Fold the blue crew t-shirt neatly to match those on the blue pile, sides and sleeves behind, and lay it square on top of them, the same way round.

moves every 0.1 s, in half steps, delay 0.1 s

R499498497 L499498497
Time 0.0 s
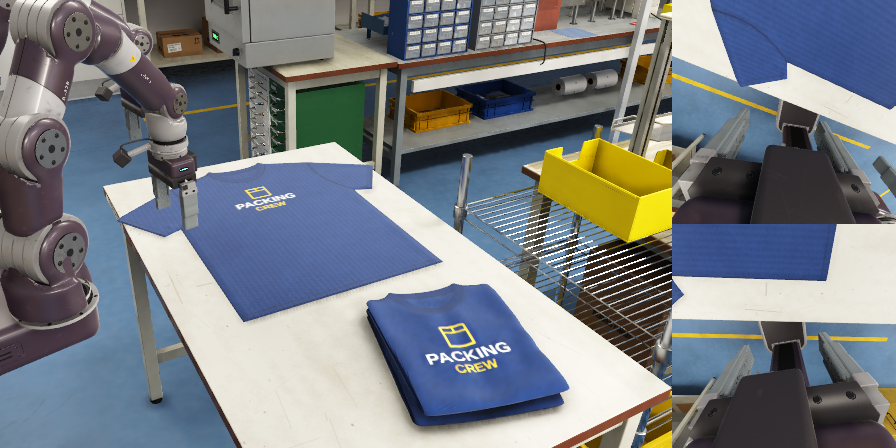C529 R429655531501600500567499426094e407553481 L397645594499600499567500426094e356555551

R503496495 L498496499
R510494492501502498500 L496494502501502498500
R524490487503504495500 L494490506502504497500
R537484481504506493500 L492484509503506495500
R556478473505508491500 L490478517504508493500
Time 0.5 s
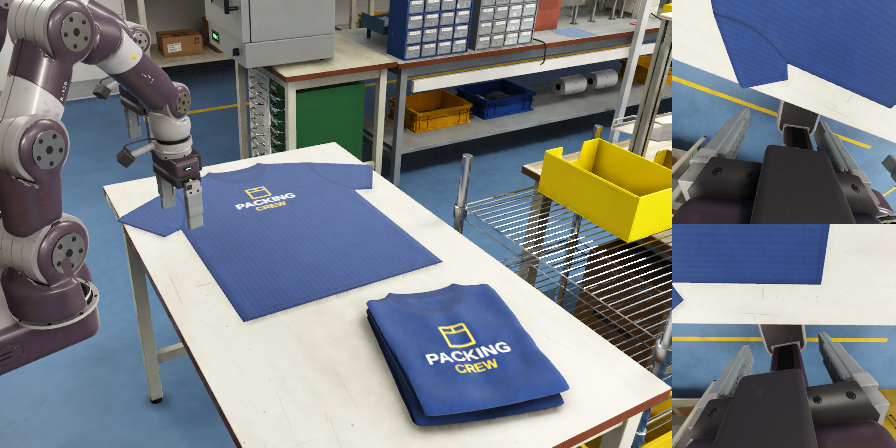C529 R436653528504600502564499423094e407553478 L395643596502600501564499423094e354554551

R573472464507510488500 L488472523506512494500
R582468461508512486500 L487470525507514492500
R585466460508512486500 L485470526505514491500
R585466460507512485500 L485470526505512491500
R584464462507512485500e500500488 L485470526507512492500e487488499
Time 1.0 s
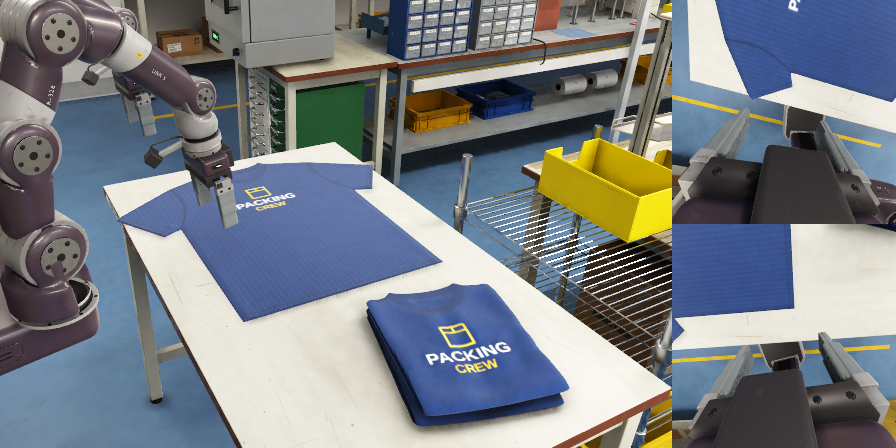C529 R456645519514599508557499418094e408551470 L392636603509599504555498416094e349552550

R585464460507512485500e501498482 L489478519506510494500
R585466460509512485500e506498487
R562476470507510488500e505500491 L498498499500500500500
R528488484e502500497
Re500500500
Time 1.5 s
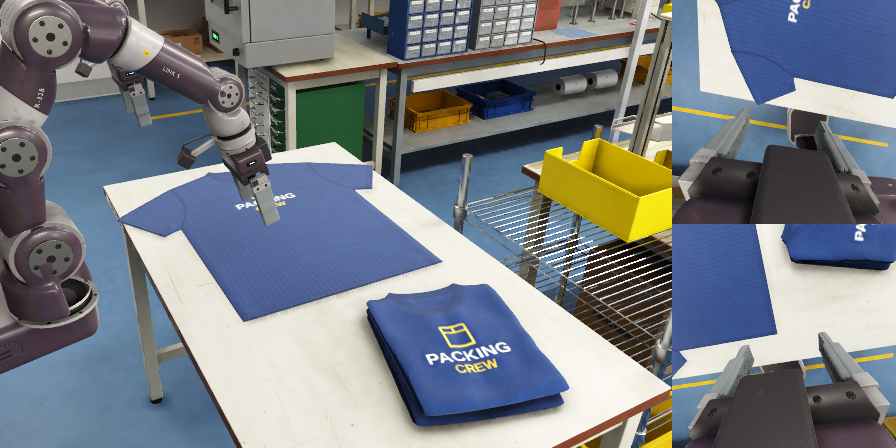C529 R474638511524596513549499413094e409550467 L391633606512599506551499414094e348551550

hold
R498498499
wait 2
L498498496
R498496499
hold
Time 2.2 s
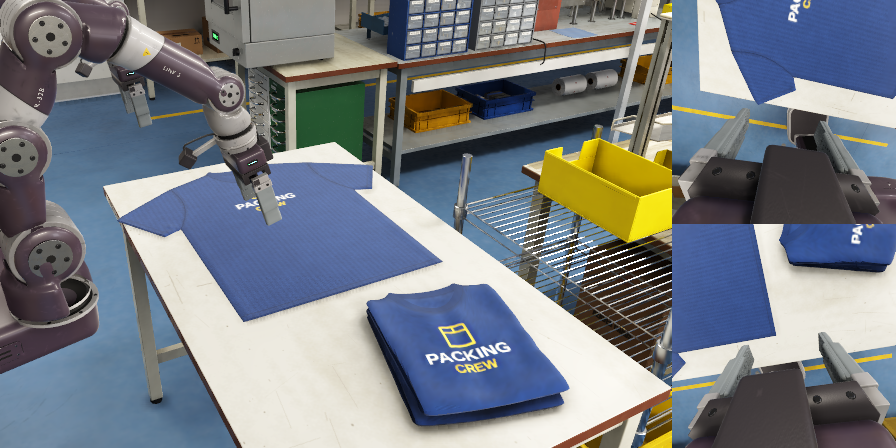C529 R474638511525596512549498413094e409550467 L391633605512599506551499414094e348551549

hold
hold
B502503498
B506512493
B511525486
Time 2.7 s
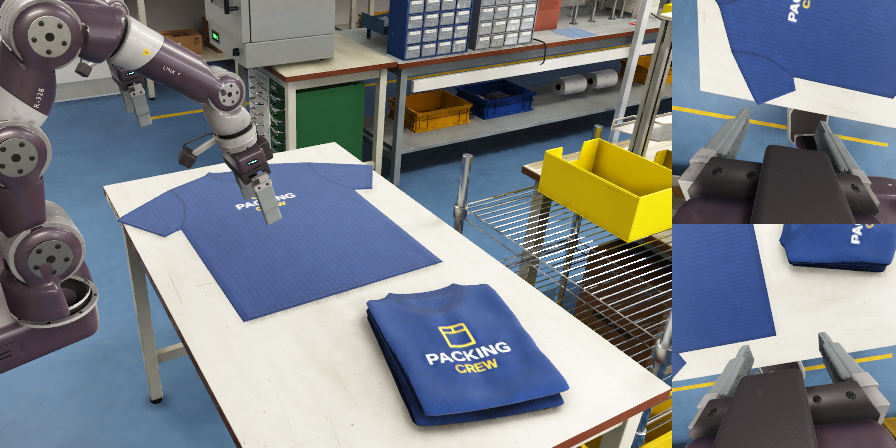C529 R474638511525596512548499412094e408550469 L392633606512599506551499414094e348551552

B516536479
R494498510 B521545474
B525551471
B526555469
B527556468
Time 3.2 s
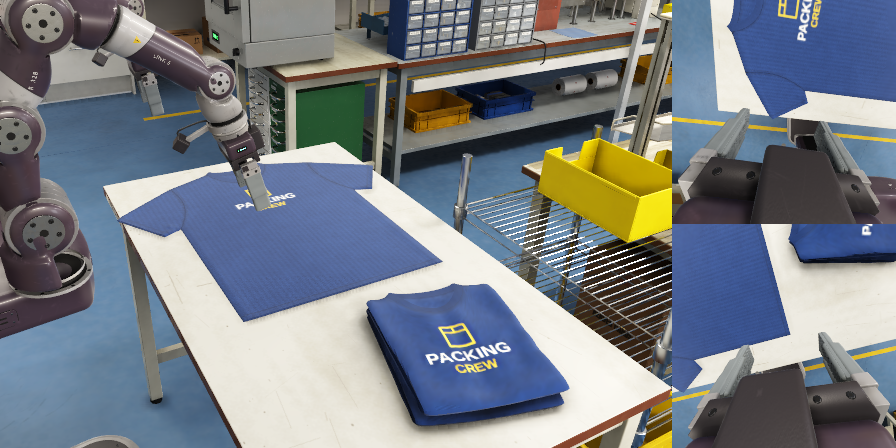C529 R468638528526596509538498408094e399550490 L397633632513599504541499409094e347551578

B526554468
B523549471
B519542476
R500498493500500500500 B515532481
B510521487
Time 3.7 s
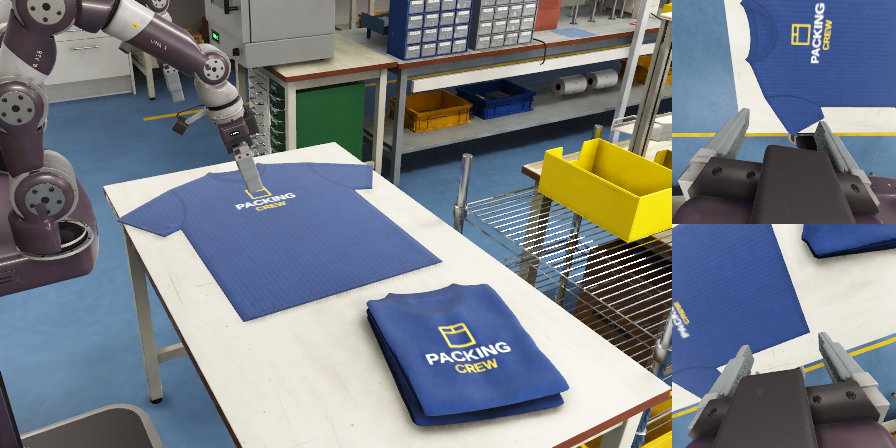C529 R464638542527596506530498405094e392550512 L403634652513599503533498406094e350551605

R501500491 B505509494
hold
hold
hold
hold
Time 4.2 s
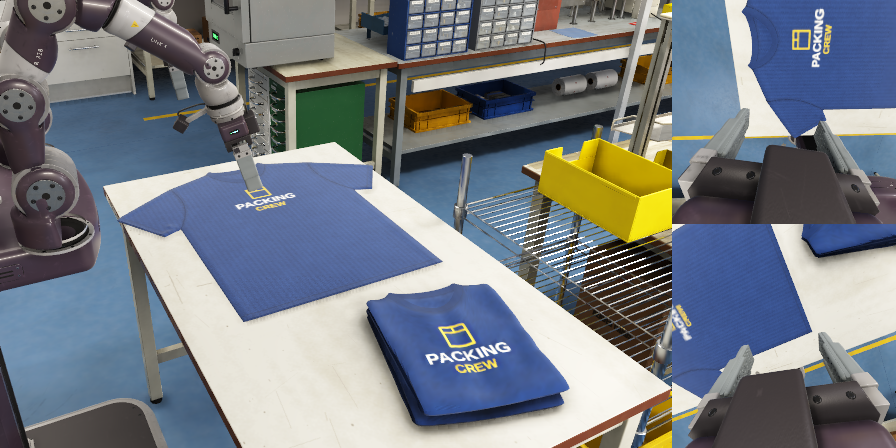C529 R465638542527596506529498404094e392550514 L404633652513599503532499405094e350551607

L498500503
hold
hold
hold
R499500497500498500500 L498500499
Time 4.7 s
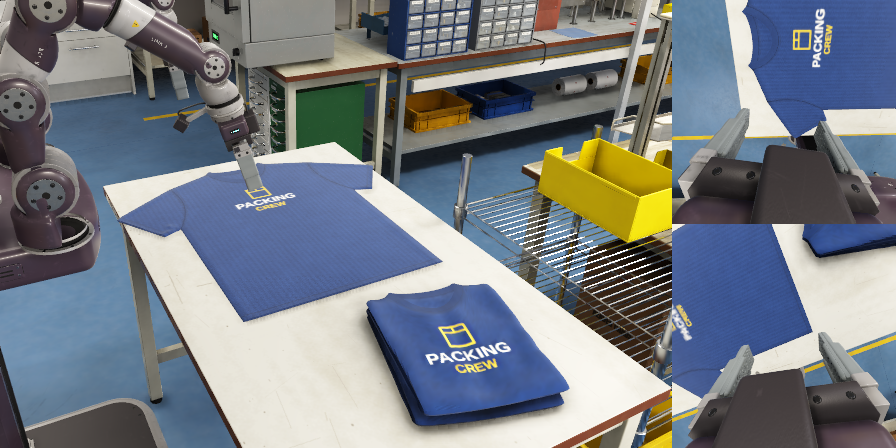C529 R465638542527596506529498404094e392550514 L404633653513599503532499405094e350551607

R498502499500496500500 L497502501500502500500
R501504498500494500500 L497504501500506500500
R502506497497490501500 L497508501500508500500
R502510497497484501500 L499512502502512501500
R504512498497482501496 L498516503501514503496
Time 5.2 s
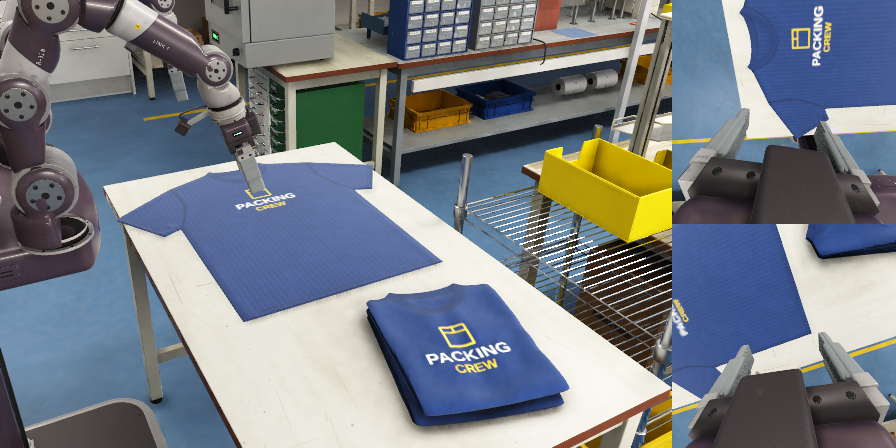C529 R465640542525596507537497407094e394551515 L404635653513599503526499403094e351551608

R505516496497478501500 L497518505501516503500
R507520497496474502494 L497520505502520501493
R508522495495470501500 L499524506502524501500
R509522493495468501500 L498528508501526503500
R509524493495466501500 L498528508502526504500
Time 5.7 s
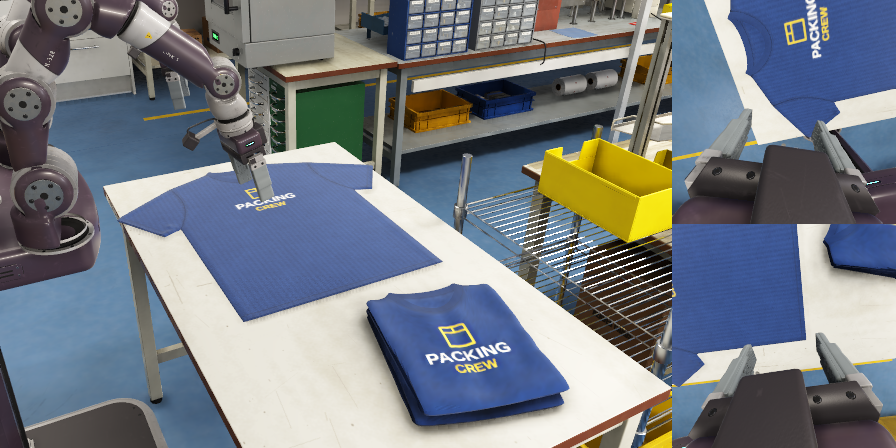C529 R468647541521597509562494422087e399553516 L404643656511599500503500400087e354553612

R509526493496466502495 L498528508503526502495
R509526493496466502500 L496530507502526501500
R508524495495466501500 L496528507502526501500
R508524495495466501500 L497528510503526502500
R509526493495466501495 L497528510502526504495
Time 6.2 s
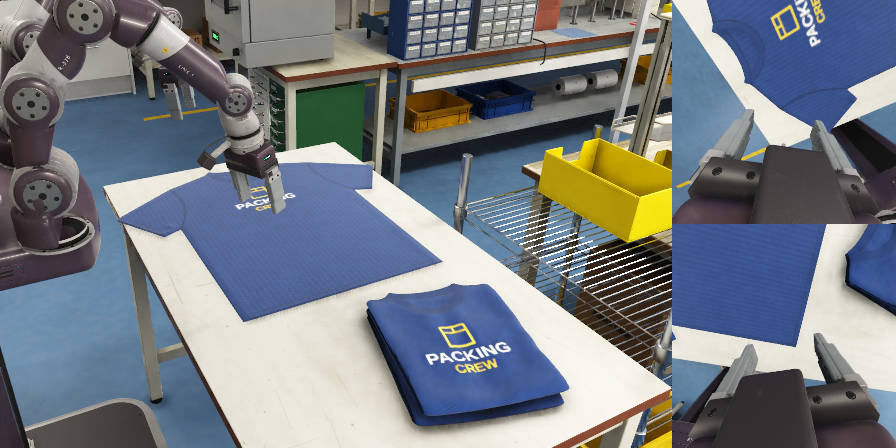C529 R471654540515598510584493446076e407556517 L404651658509600500478502402077e358556616

R509526493495466501500 L498528508502526504500
R509526493495466501500 L496530507501526503500
R509524493495466501500 L496530507502526501500
R507524492495466501495 L498528508503526502495
R510526492495466501500 L498528508503526502500
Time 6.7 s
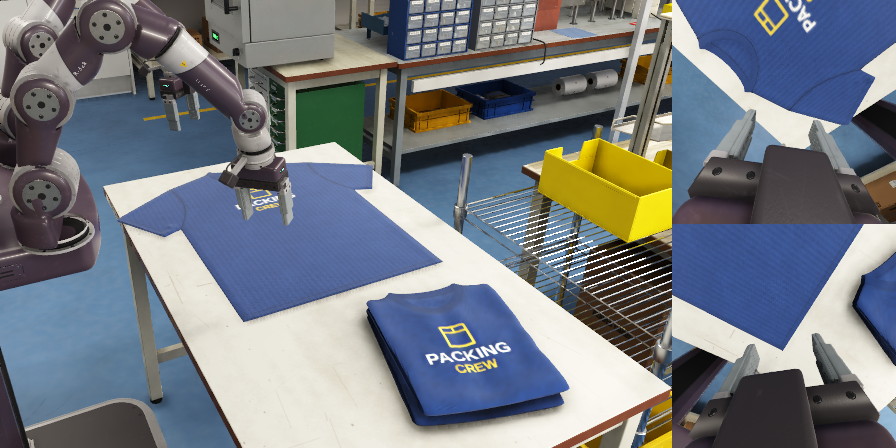C529 R473661538510599509596493474072e414560518 L403659660506600499456502410072e362560621

R510526492495466501500 L498528508501526503500
R509526493495466501500 L497528510501526503500
R509524493495466501495 L495530509503526502495
R509524493495466501500 L496528507503524502500
R510524492495466501500 L496528507501526503500
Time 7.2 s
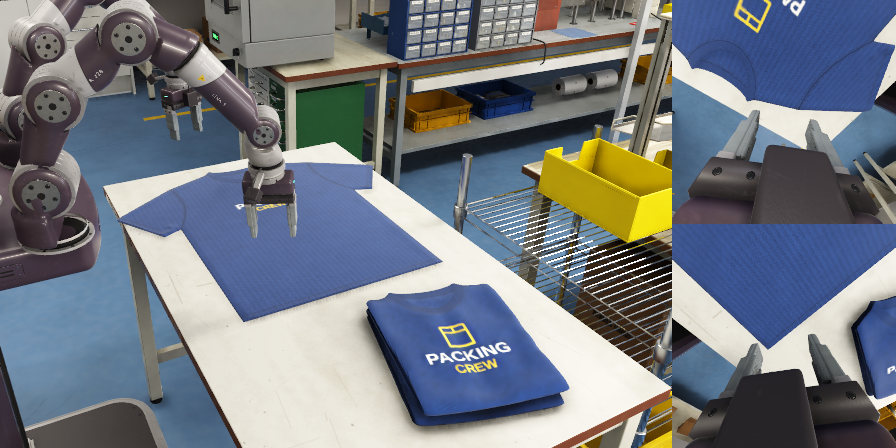C529 R476669536505600506599495510067e422564519 L403668663503600499434501425067e365564625

R510526492495466501500 L497528510501526503500
R509526493495466501496 L497528510503526502496
R509522493495470501500 L498526508503524502500
R506520494496474502500 L499522506502520501500
R506516494497476501500 L497518505502518501500
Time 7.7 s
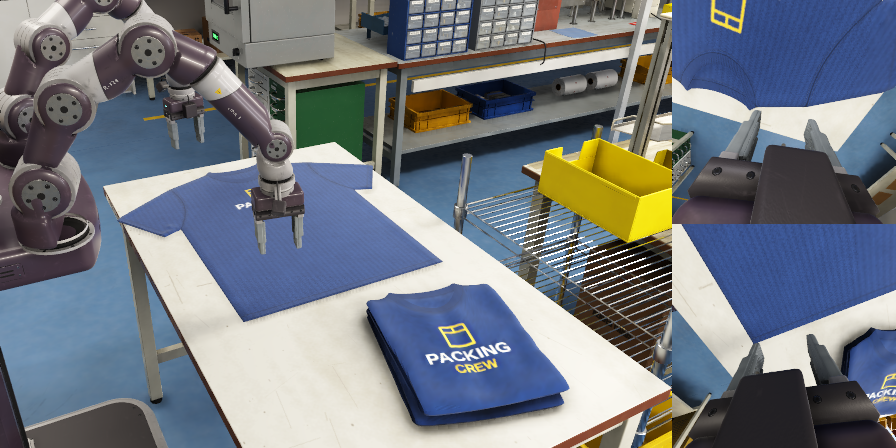C529 R479676535501600503593498536063e428570521 L403675665501600500420501440063e369569629

R504514493497480501500 L497516505502516501497
R503510495497484501500 L496514502502512501500
R502508497497488501497 L499510502502508501500
R501504498498492499500 L499504502500506500500
L497502501500504500500
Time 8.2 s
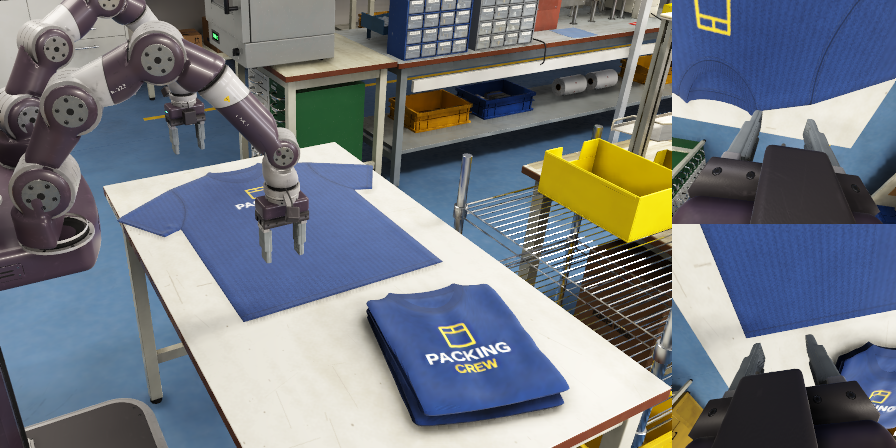C529 R480679534500600500587500550060e431572521 L402679667500600500413500450060e370571631

R498500499500498500500
hold
hold
hold
R498504499 L500506500
R499514497 L500514500
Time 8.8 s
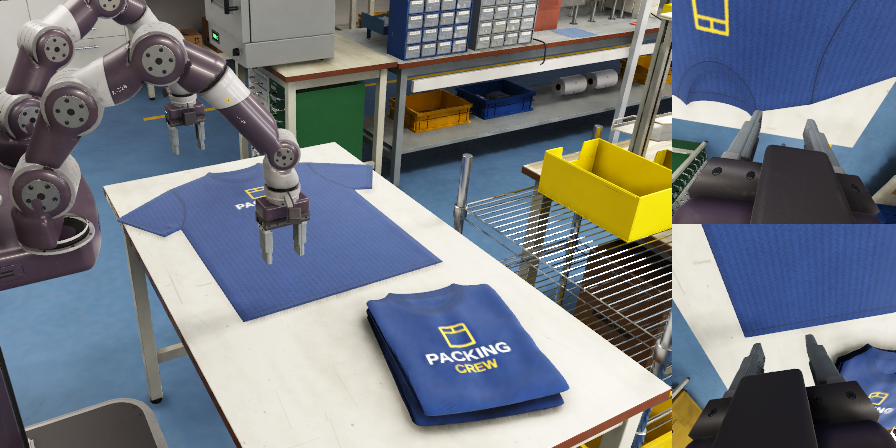C529 R480679534500600500587500550060e431572521 L402679667500600500413500450060e370572631

R501530498 L500530500
R503542499 L499544502
R503548499 L499550502
R502550497 L499548502
R502550497 L500548500
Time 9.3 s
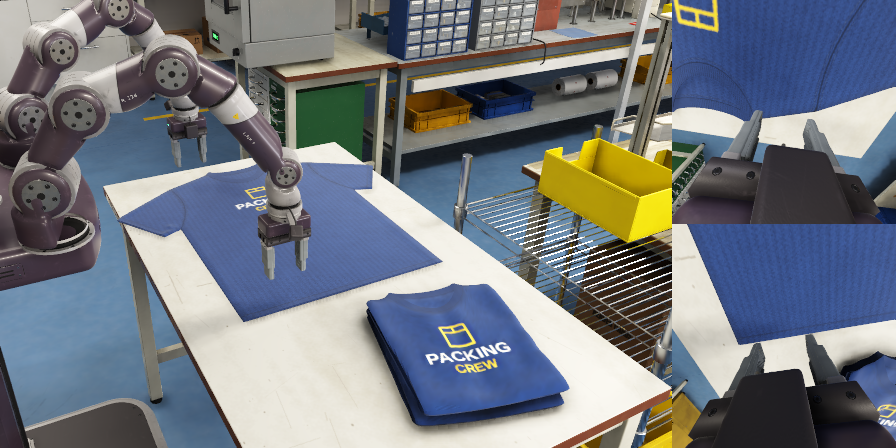C529 R481691534500600500587500550060e437580522 L403691667500600500413500450060e374579636

R502548497 L500550500
R501548498 L501550503
R501546498498502499500 L501546503
R501534498 L500534500
R501520498 L498520499
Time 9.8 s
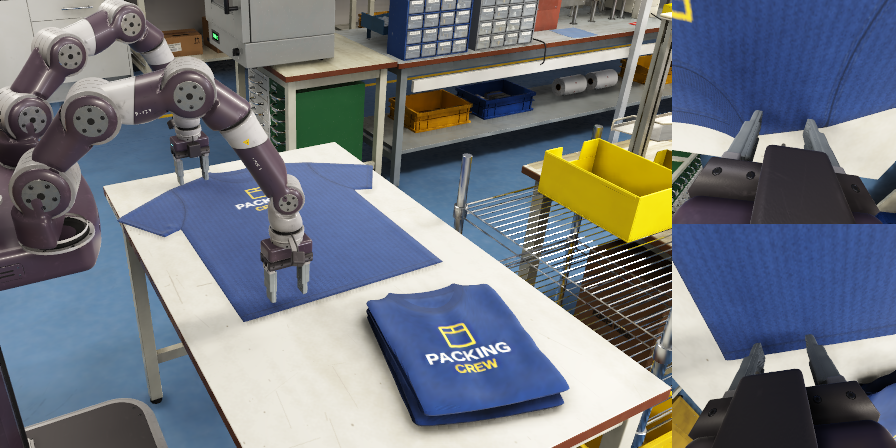C529 R481704533500600500587501549060e442588524 L403704668500600500413500450060e378588640

hold
L498500499
hold
hold
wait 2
R498500499
